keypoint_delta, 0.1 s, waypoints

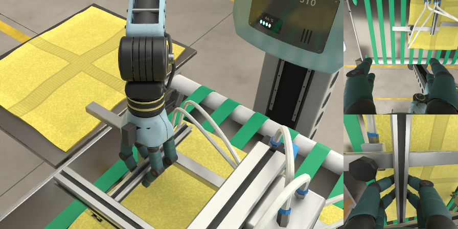R -24 600 460, 3 98 -19, 79 -14 -59, 0, tips 18 -6 130, 19 5 131, -19 8 133, -19 -9 132. L 389 332 378, 0 100 0, -80 0 60, 112, tips 19 66 131, 19 -66 131, -19 -66 131, -19 66 131. Camera 699, 2 70 71, 100 -3 0

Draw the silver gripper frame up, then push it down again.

R499478504498499494498499494t500528480i500459463m500455459r500545461 L502499504500500498500500498
